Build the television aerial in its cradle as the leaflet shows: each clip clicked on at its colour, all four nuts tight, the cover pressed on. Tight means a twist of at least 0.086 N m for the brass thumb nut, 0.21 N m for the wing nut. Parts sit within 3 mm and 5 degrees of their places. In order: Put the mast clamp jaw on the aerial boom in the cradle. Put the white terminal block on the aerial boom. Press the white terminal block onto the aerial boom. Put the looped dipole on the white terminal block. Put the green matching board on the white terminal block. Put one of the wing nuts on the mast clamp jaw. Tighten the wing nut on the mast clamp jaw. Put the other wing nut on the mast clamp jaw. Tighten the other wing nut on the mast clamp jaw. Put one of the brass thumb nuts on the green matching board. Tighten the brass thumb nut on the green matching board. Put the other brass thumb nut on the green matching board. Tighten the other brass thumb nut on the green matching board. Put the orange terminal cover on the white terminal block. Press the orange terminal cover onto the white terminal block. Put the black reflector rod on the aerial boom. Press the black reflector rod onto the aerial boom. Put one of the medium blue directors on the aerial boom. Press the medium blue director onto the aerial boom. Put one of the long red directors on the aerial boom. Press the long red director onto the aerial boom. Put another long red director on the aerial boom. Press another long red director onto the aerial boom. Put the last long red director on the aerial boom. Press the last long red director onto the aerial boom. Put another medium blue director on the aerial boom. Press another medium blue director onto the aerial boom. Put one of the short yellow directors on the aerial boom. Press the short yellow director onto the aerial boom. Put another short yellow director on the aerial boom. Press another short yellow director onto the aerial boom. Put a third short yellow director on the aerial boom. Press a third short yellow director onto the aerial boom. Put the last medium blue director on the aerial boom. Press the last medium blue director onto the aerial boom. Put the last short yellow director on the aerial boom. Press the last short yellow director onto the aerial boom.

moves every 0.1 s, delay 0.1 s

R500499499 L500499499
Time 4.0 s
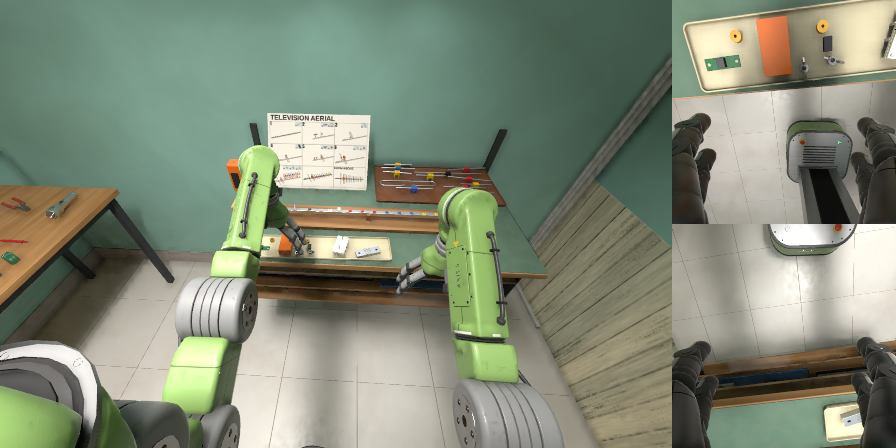C545 R559641337500600500401500516126t518426647i518574647m482574647r482426647e556606265 L459641373500600500599500484126t518574647i518426647m482426647r482574647e457596298 E510544

R500497499 L500497499
R500491499e500492501 L500491499e500492501
R500482499e500484501 L500482498e500484501
R500475498e500478502 L500475498e500477501
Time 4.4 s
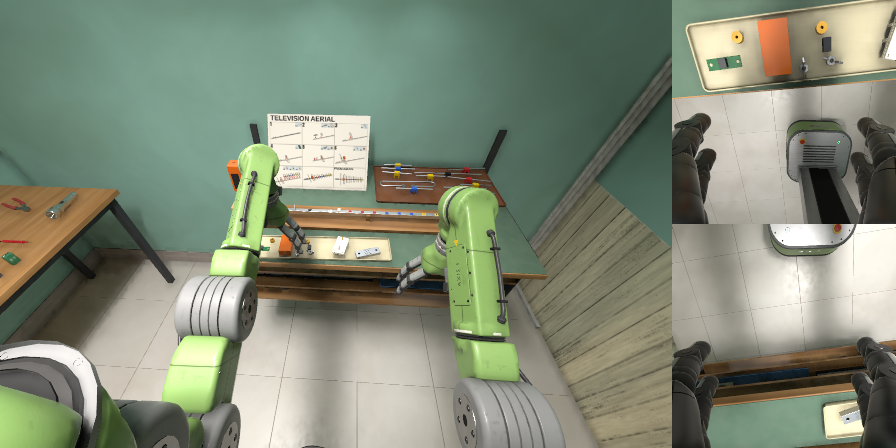C545 R559640337500600500401500516126t518426647i518574647m482574647r482426647e556605265 L459640373500600500599500484126t518574647i518426647m482426647r482574647e457595298 E510544

R501474498e500477502 L500474498e500475502
R500475498e500478502 L500474499e500475502
R500477499e500478502 L501476499e500477502
R500477499e500478502 L501477499e500477502
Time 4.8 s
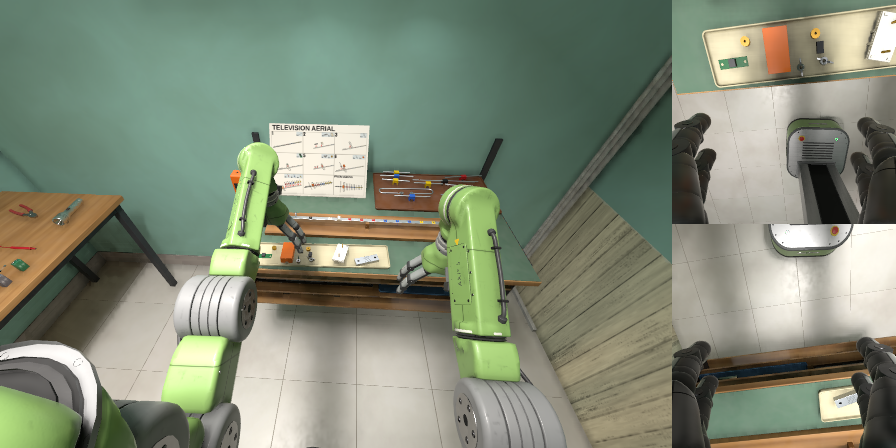C544 R559640337500600500401500516126t518426647i518574647m482574647r482426647e556605265 L459639373500600500599500484126t518574647i518426647m482426647r482574647e457595298 E510544

R500477499e500478502 L500477499e500478501
R500481499e500480501 L500481499e500480501
R500489498e500488501 L500488498e500487501
L500496498
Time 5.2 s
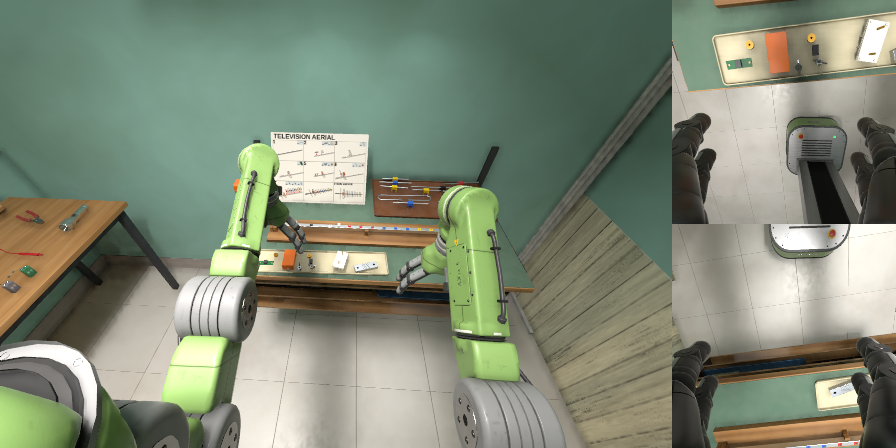C544 R559641337500600500401500516126t518426647i518574647m482574647r482426647e556605265 L459640373500600500599500484126t518574647i518426647m482426647r482574647e458595298 E510544

hold
hold
hold
hold
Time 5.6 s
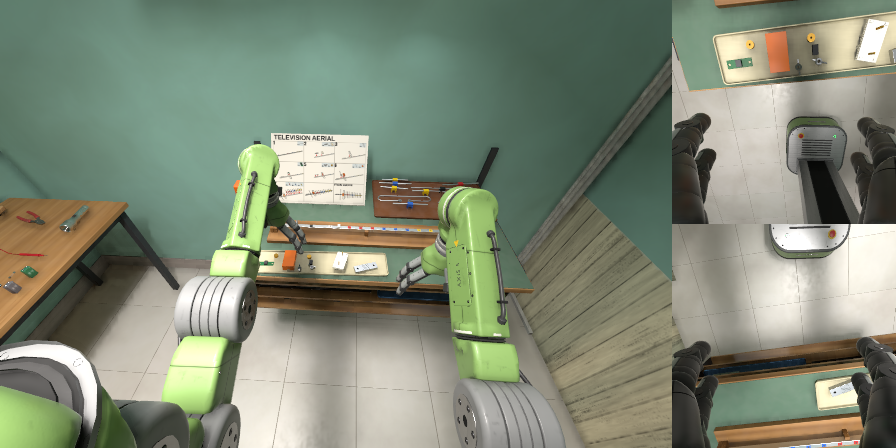C545 R559641337500600500401500516126t518426647i518574647m482574647r482426647e556605265 L459640373500600500599500484126t518574647i518426647m482426647r482574647e457595298 E510544

Rt500505500i500495500m500495500r500505500 L491501495500498500500
Rt500511500i500489500m500489500r500511500 L479503491500496500500
Rt500511500i500489500m500489500r500511500 L464506487500493500500
Rt500510499i500489499m500489499r500511499 L453509483500491500500
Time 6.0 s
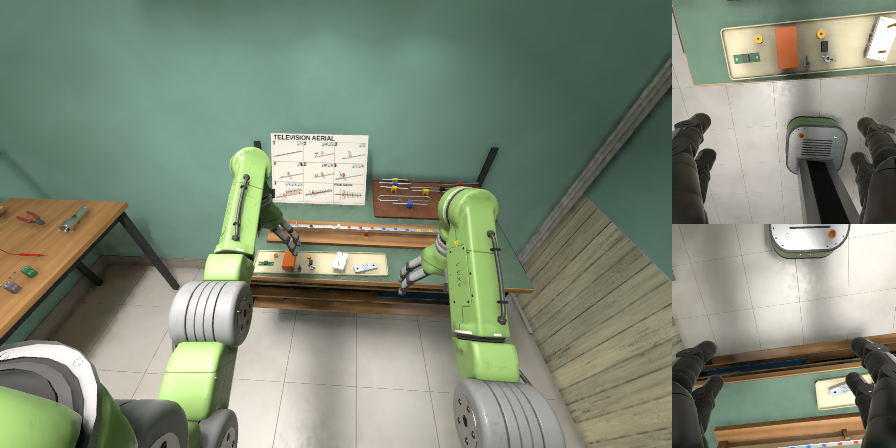C545 R559641337500600500401500516112t518436647i518564647m482564647r482436647e555605265 L451642370500600500600500490126t518574647i518426647m482426647r482574647e454597295 E510544

Rt500507500i500489500m500489500r500511500 L444512480500489500500
R500499499t500505500i500489500m500489500r500511500e500499502 L440513477500488500500e479513485
Rt500505500i500488500m500488500r500512500e500499501 L440512473500488501500e480517485
Rt500506500i500489500m500489500r500511500 L441513470500487501500e481518485
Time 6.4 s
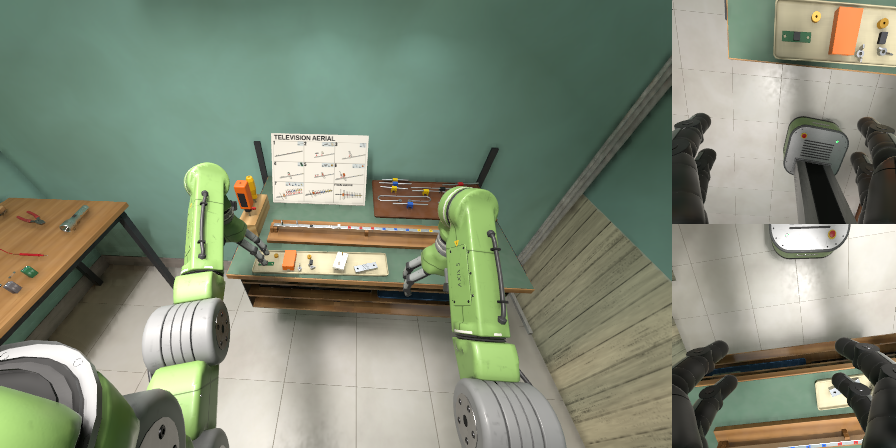C544 R559641337500600500401500515091t518444647i518551647m482551647r482449647e556605265 L427647361500600500600500507126t518574647i518426647m482426647r482574647e446602288 E510544

Rt500508500i500489500m500489500r500511500 L444513467500487501500e483515483
Rt500508500i500488500m500488500r500512500 L445513463499487501500e484513482
Rt500509500i500488500m500488500r500512500e500500502 L448513459499487501500e486512480
Rt500509500i500488500m500488500r500512500e500499501 L450512457500487500500e488512480
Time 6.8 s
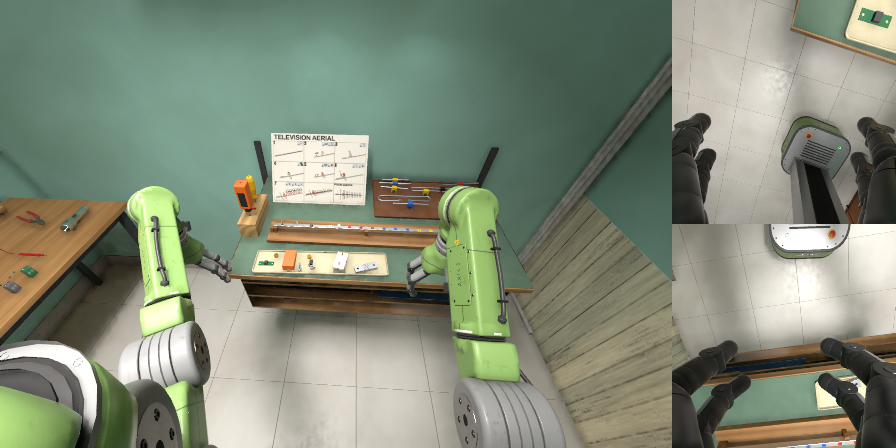C544 R559640337500600500401500516071t518452647i518539647m482539647r482461647e556605265 L406652348500600500597500523126t518574647i518426647m482426647r482574647e441607282 E510544

Rt500509500i500488500m500488500r500512500 L452511454500487501500
Rt500510500i500488500m500488500r500512500 L454510452500486501500
Rt500512500i500494500m500494500r500506500 L458509449499486501500e492511481
Rt500512500i500494500m500494500r500506500e500500501 L461507447499486501500e492513482
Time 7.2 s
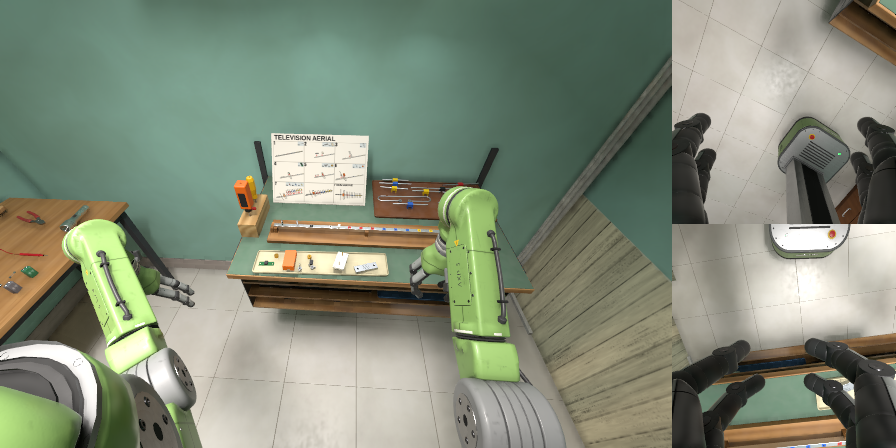C544 R560640337500600500401500516042t518466647i518524647m482524647r482476647e556605265 L384658326500600501589499545126t518574647i518426647m482426647r482574647e435612271 E510544

Rt500512500 L465506443499486501500e495510480
Rt500503499i500493498m500493498r500507498 L470504440499485501500e498506479
Rt500511496i500481493m500481493r500519493 L476503437499485500500e503505478
Rt500504500i500499500m500499500r500501500 L482501435500485500500e505505478
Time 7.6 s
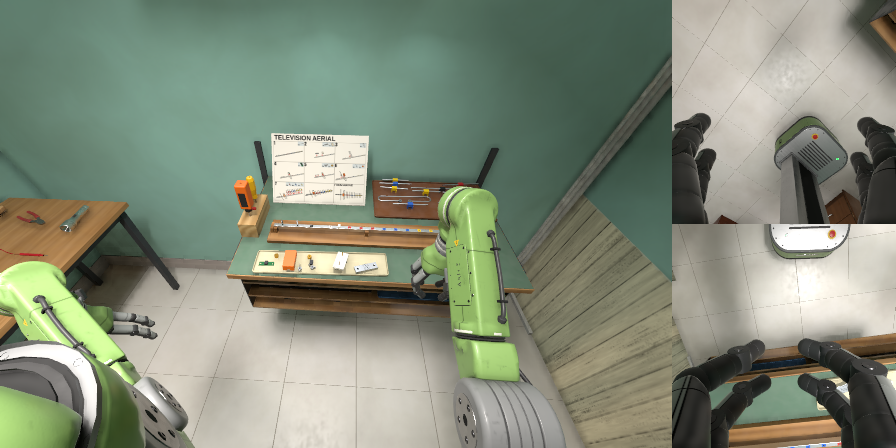C544 R560641337500600500401500516027t518476646i518519646m482519646r482481646e556605265 L372660304500600500579500561126t518574647i518426647m482426647r482574647e434615264 E510544

Rt500507498i500493498m500493498r500507498 L488500433499485501500e508508479
Rt500498502i500510503m500510503r500490503 L493499432499485501500e510508480
Ri500507502m500507502r500493502 L498499432499484500500e512505482
L501499433499484500500e512502484
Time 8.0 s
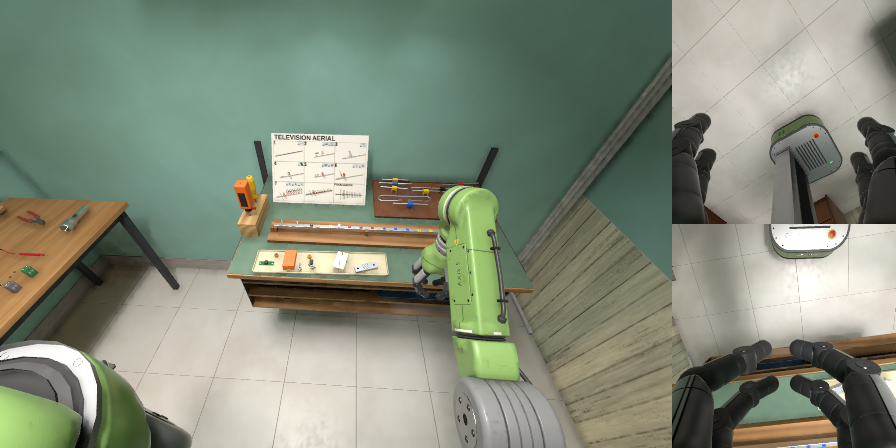C544 R560640338500600500401500516021t518480646i518517646m482517646r482483646e556605266 L367660273500600501562499579126t518574647i518426647m482426647r482574647e439618253 E510544

L503499438499485500500e511501487
L505500445499487500500e509501490
L505500458499490500500e506500493
L503499471499493500500e503500496
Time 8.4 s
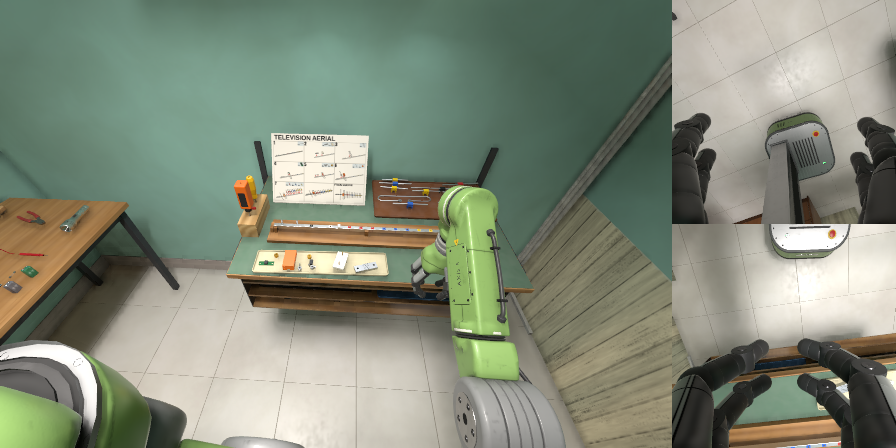C544 R560640338500600500401500516025t518479647i518520647m482520647r482480647e556605266 L369660252500600501547499588126t518574647i518426647m482426647r482574647e443619249 E510544

L502499485e500500498
Le499500500
L500500499499500500500
hold
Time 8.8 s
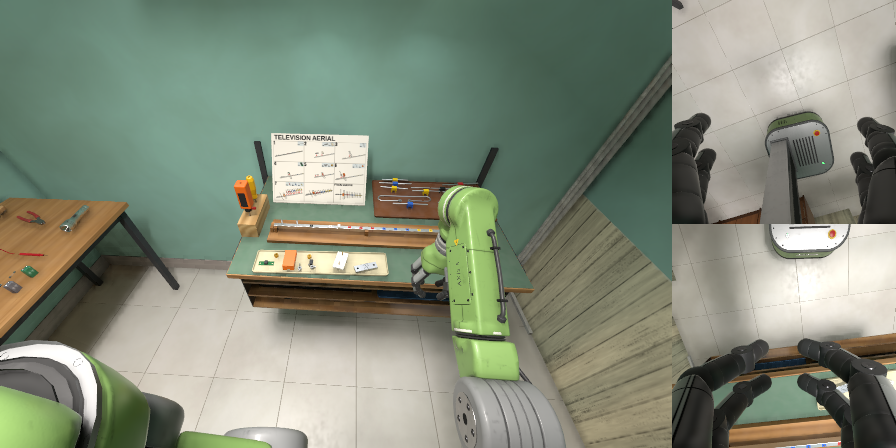C544 R560640338500600500401500516025t518479647i518520647m482520647r482480647e556605266 L370660247500600500543500590126t518574647i518426647m482426647r482574647e444619248 E510544

hold
L501499499
hold
R501499498
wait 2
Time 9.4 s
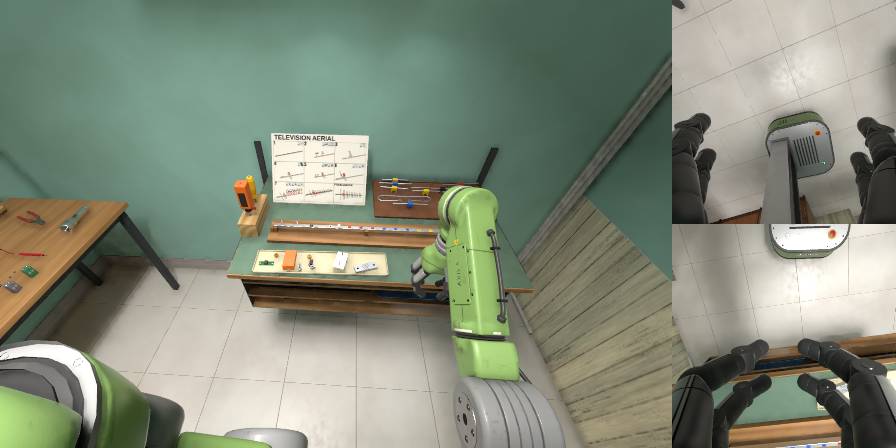C544 R560640338500600500401500515025t518479647i518520647m482520647r482480647e556605266 L370660247500600500543500590126t518574647i518426647m482426647r482574647e444619248 E510544

hold
B502499501
B506497505
B514495510
R502501501 B522492515
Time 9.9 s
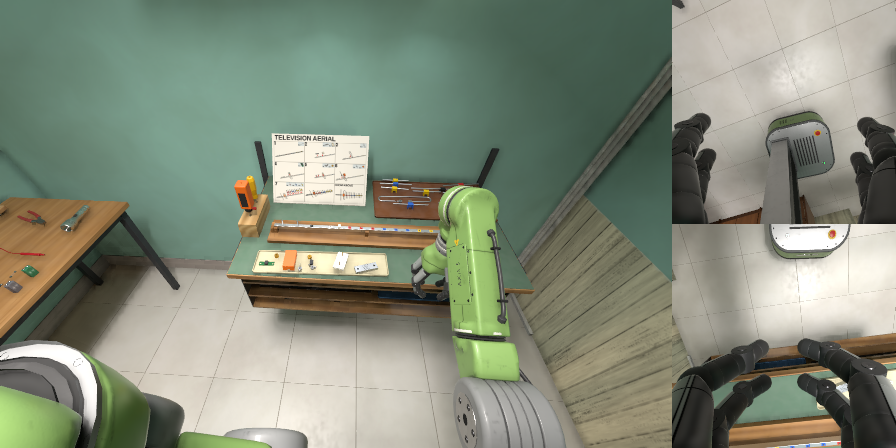C544 R560640338500600500401500516025t518479647i518520647m482520647r482480647e557605268 L370660247500600500543500590126t518574647i518426647m482426647r482574647e445619250 E510544

B529489520
B535487525
B542485529
B548483533
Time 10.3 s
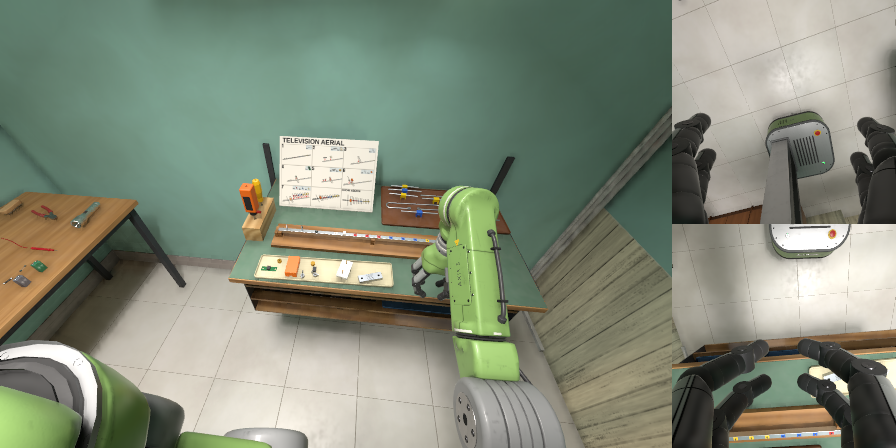C544 R560640338500600500401500516025t518479647i518520647m482520647r482480647e557605269 L370660247500600500543500590126t518574647i518426647m482426647r482574647e445619250 E510544

B552481537
B556480540
B559479542
B562478543
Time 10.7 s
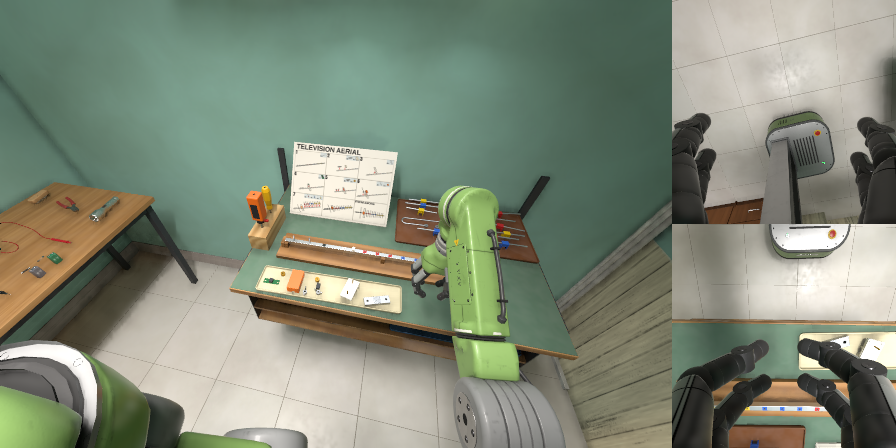C544 R560640338500600500401500516025t518479647i518520647m482520647r482480647e557605270 L370660247500600500543500590126t518574647i518426647m482426647r482574647e445619251 E510544

B563478544
B564478544
B563478544
B561479543
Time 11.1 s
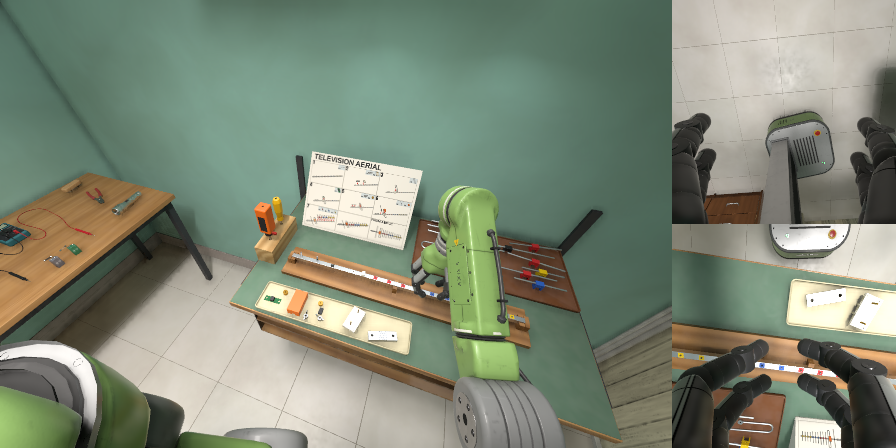C544 R559640338500600500401500516025t518479647i518520647m482520647r482480647e557605270 L369660247500600500543500590126t518574647i518426647m482426647r482574647e444619250 E510544

B559479542
B556480540
B553481537
B547483533
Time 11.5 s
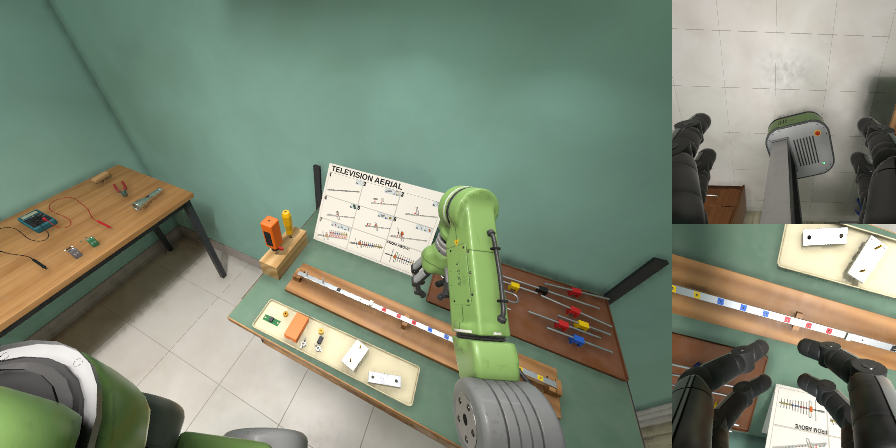C544 R559640337500600500401500516025t518479647i518520647m482520647r482480647e556605265 L369660246500600500543500590126t518574647i518426647m482426647r482574647e443619248 E510544

B541485529
B535487525
B529489520
B521492515
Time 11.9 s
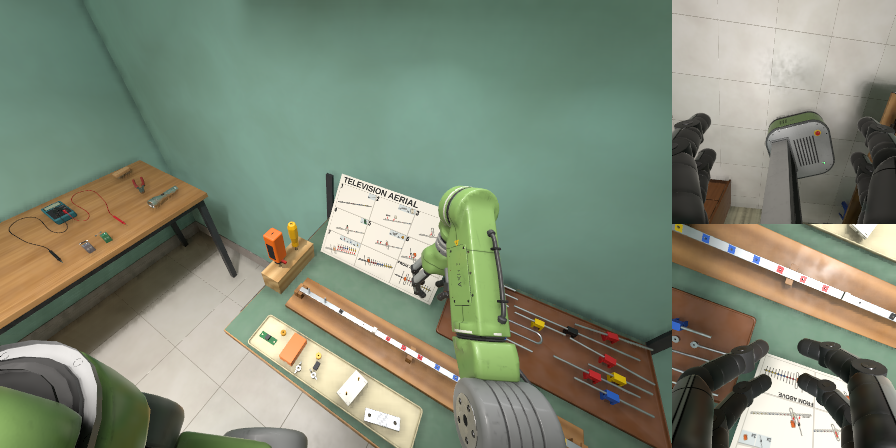C545 R559640337500600500401500516025t518479647i518520647m482520647r482480647e556605266 L369660246499600500543500590126t518574647i518426647m482426647r482574647e443619248 E510544

B514495510
B506498505
hold
hold
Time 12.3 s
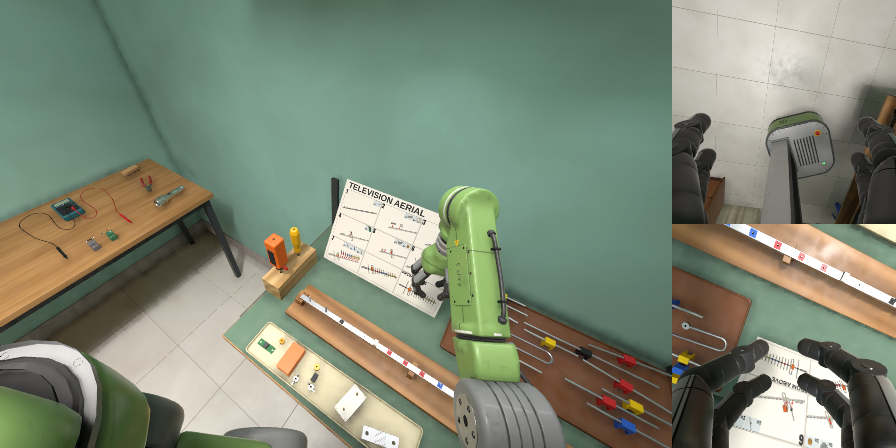C545 R559640337500600500401500516025t518479647i518520647m482520647r482480647e555605264 L369660246499600500543500590126t518574647i518426647m482426647r482574647e443619247 E510544

hold
hold
hold
hold
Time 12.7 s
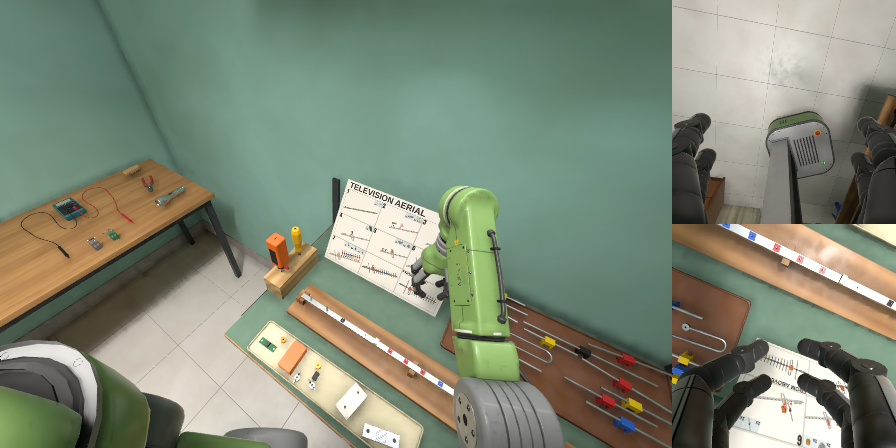C544 R560640338500600500401500516025t518479647i518520647m482520647r482480647e556605266 L370660247500600500543500590126t518574647i518426647m482426647r482574647e444619248 E510544

hold
hold
hold
E494502
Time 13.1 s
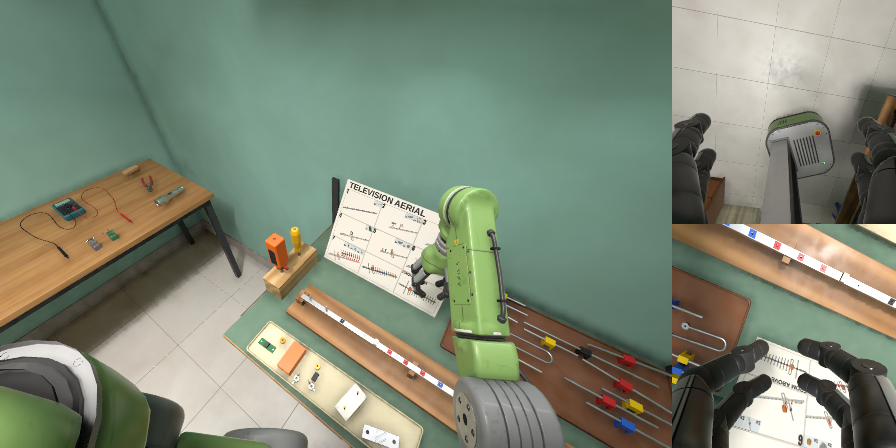C544 R560640337500600500401500516025t518479647i518520647m482520647r482480647e556605266 L370660247500600500543500590126t518574647i518426647m482426647r482574647e444619248 E510544

E473509
E441519
E410529
E391534
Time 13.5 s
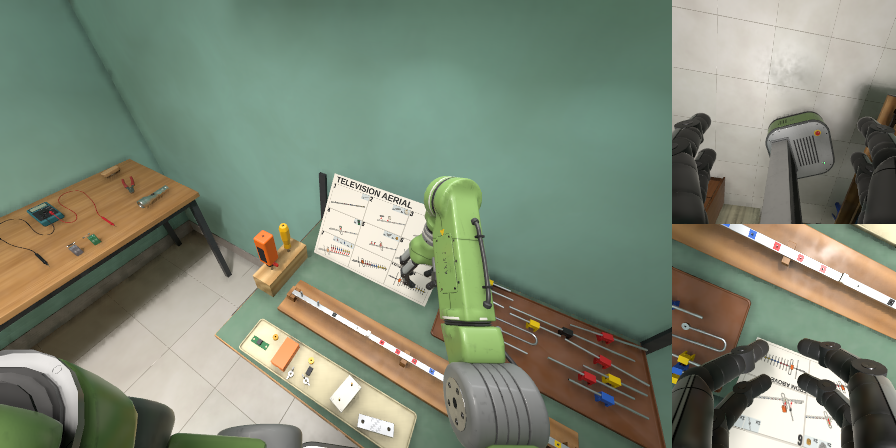C546 R550640342500600500400500507025t518479647i518520647m482520647r482480647e553605271 L368659235500600500534500594126t518574647i518426647m482426647r482574647e442618243 E505546

E394534
E416527
hold
hold
